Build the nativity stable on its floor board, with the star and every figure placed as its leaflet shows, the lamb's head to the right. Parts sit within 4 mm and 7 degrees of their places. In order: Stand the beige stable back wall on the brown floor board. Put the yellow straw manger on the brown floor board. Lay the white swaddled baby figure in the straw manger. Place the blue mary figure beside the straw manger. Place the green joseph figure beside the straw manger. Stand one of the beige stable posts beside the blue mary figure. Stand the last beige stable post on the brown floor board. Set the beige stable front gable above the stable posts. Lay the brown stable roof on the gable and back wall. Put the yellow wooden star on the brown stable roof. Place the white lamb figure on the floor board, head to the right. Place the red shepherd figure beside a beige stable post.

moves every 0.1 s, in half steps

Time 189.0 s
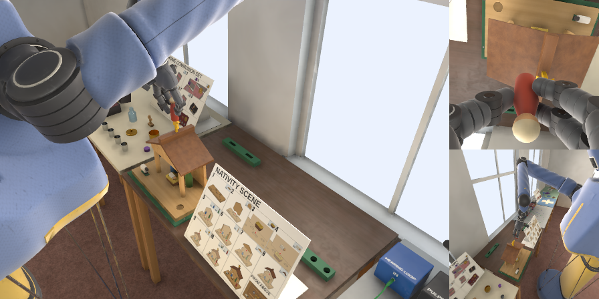C537 R452668528515598514431500572017t500479676i515518678m485518678e527531480

R451570436499496501500e485556542
R456582442e486568544
R463588447499498501500e485578542
R469590450
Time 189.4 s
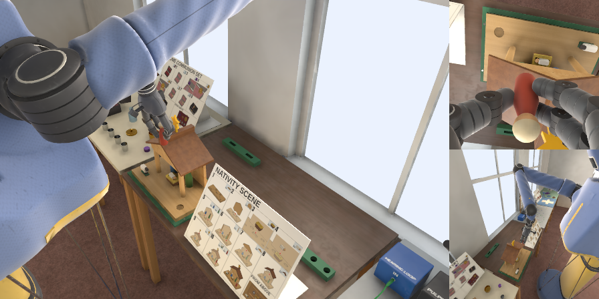C537 R443686515514598514429500570017t500479676i515518678m485518678e522545491

R474592453500498500500
R479594454500498500500
R486596456500496500500e494594520
R497596459
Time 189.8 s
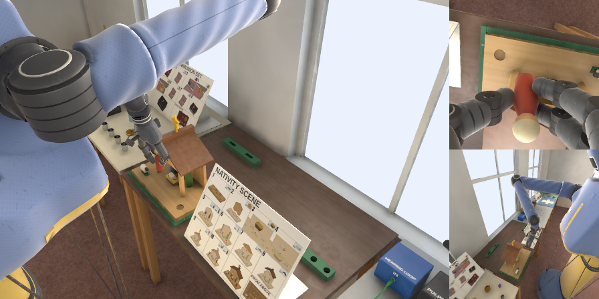C537 R439707505513598514428500569017t500479676i515518678m485518678e519565498

R507592463
R525580471e546594459
R540570478e558582439
R553568486e564562431
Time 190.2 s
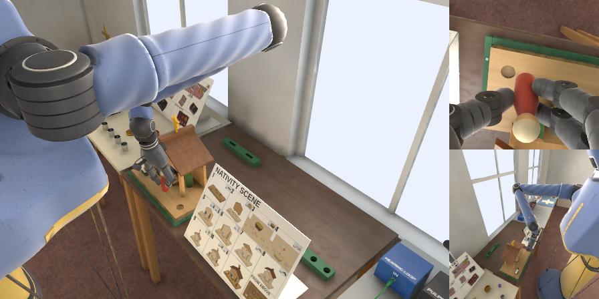C537 R445725499513598514427500569017t500479676i515518678m485518678e527584492

R555568494e560554429
R541558500e557572421
R525550503e552588418
R514540503e533570439
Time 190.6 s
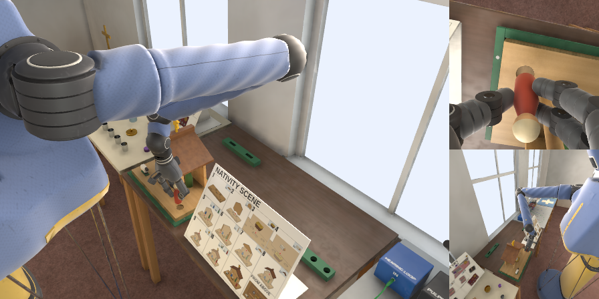C537 R454739499513598513427500569017t500479676i515518678m485518678e538600477

R506526503
R497510503
hold
hold
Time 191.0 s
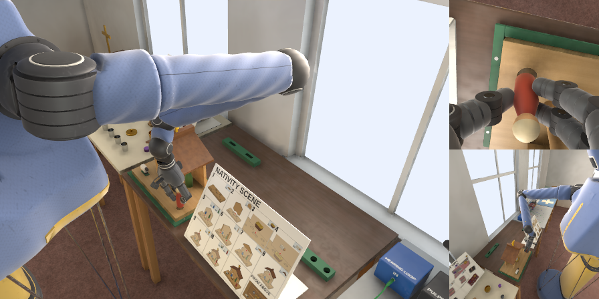C537 R455743499513598514427500569017t500479676i515518678m485518678e539605474

hold
R499500499
R496504498
R494508497501500501500
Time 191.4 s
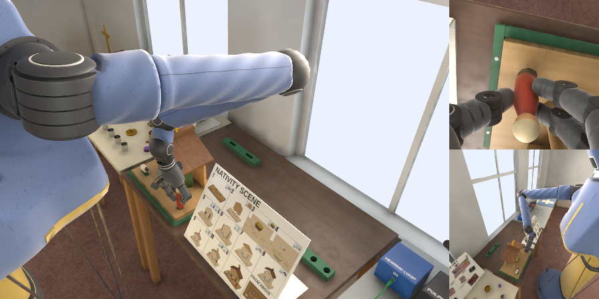C537 R455744499513598514427500569017t500479676i515518678m485518678e539605474

R496506498
R497506500
R497506503
R499506501
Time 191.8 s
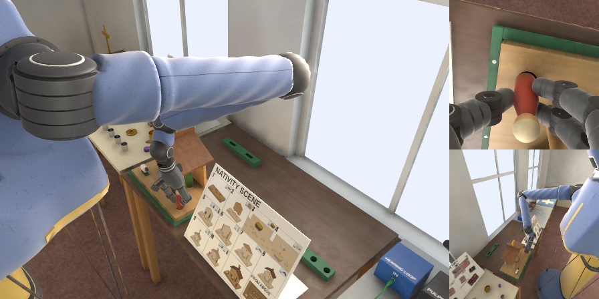C537 R455746499512598514427499569017t500479676i515518678m485518678e539607472

R497504500
R497506497
R499506499
R497504500
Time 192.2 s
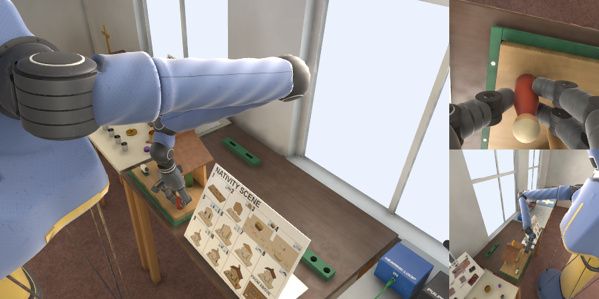C537 R455747499512598514427499569017t500479676i515518678m485518678e539608472

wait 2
R497500500
R497498500t500508498i500493498m500493498
Rt500503499i500498499m500498499
Rt500499500i500501500m500501500
Rt500498500i500502500m500502500
Rt500497500i500503500m500503500
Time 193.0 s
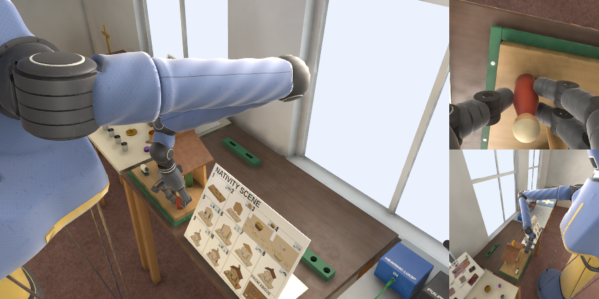C537 R455747499512598515427499569020t500477676i515520678m485520678e539608472

Rt500496500i500504500m500504500
Rt500491500i500511500m500511500
Rt500493500i500509500m500509500
Rm500506500
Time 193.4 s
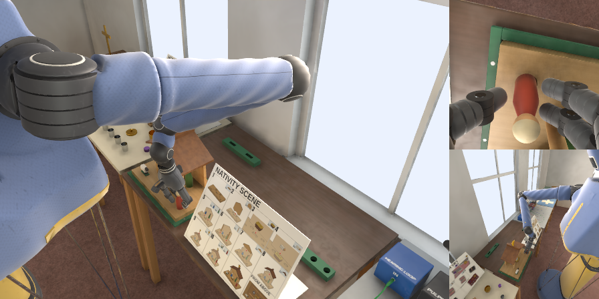C537 R455747499512598515427499569038t500469676i515529678m485529678e539609472

hold
hold
hold
R492482494
R485466487
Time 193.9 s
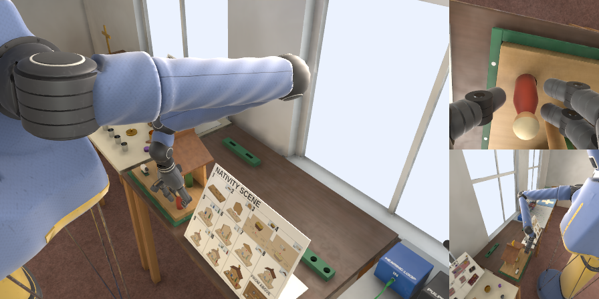C537 R454745498512598515427499569039t500468676i515530678m485530678e539608472

R468458481e487480524
R450454476e471480545
R433444476e453478564
R420436480e436474580
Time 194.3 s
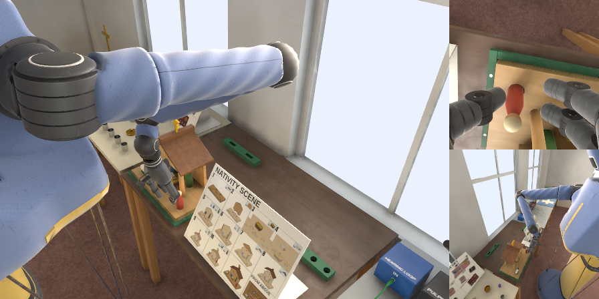C537 R443734493512598515427498569039t500468676i515530678m485530678e533603482

R417434485
R420436488e417462587
R429442495e409432590
R442450503e403400587
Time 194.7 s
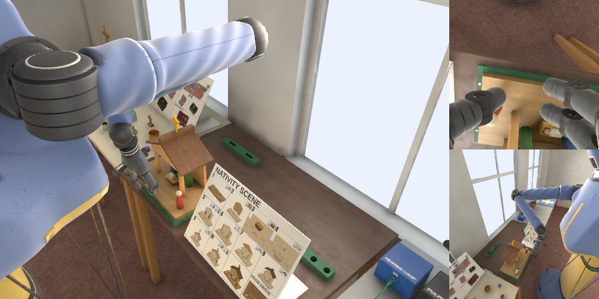C537 R427721491512598515427498569039t500468676i515530678m485530678e514594502

R459460509499500499500e423406562
R473474506e460444530
R490498496e497488506
R503518483
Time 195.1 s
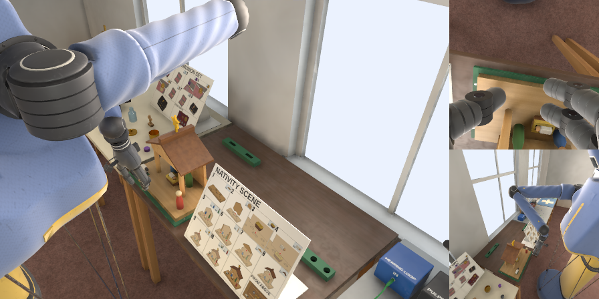C537 R423717492513598515427499569039t500468676i515530678m485530678e501581512

R506524483
R502522490
R497514497
hold
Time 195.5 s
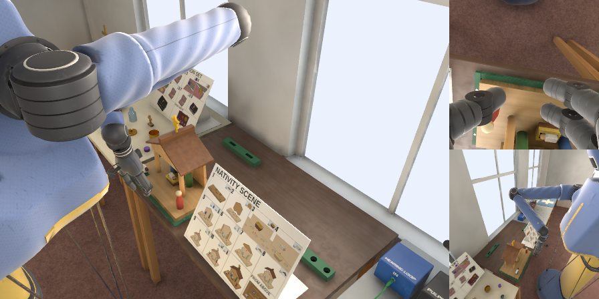C537 R424722490512598515427499569039t500468676i515530678m485530678e502586511

R496498498
hold
hold
hold
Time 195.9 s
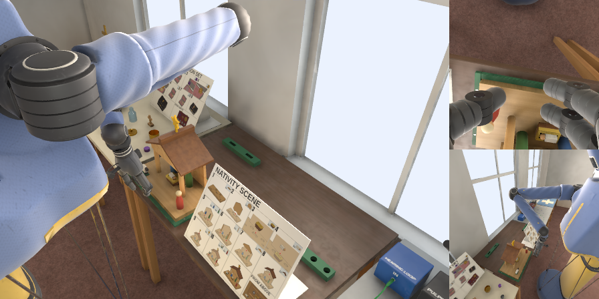C537 R424722489512598515427499569039t500468676i515530678m485530678e502586511

hold
hold
hold
hold
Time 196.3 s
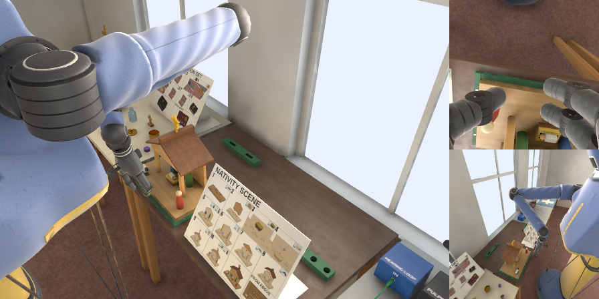C537 R424722489512598515427499569039t500468676i515530678m485530678e502586511

hold
hold
R497498500
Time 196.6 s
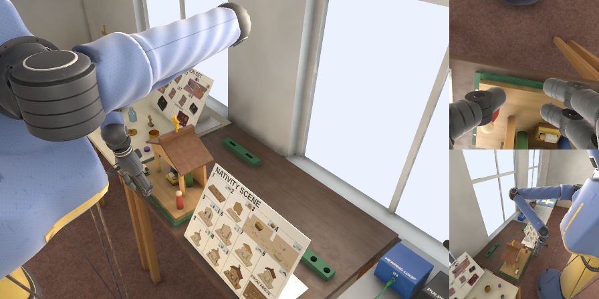C537 R424722489512598515427499569039t500468676i515530678m485530678e502586511

done
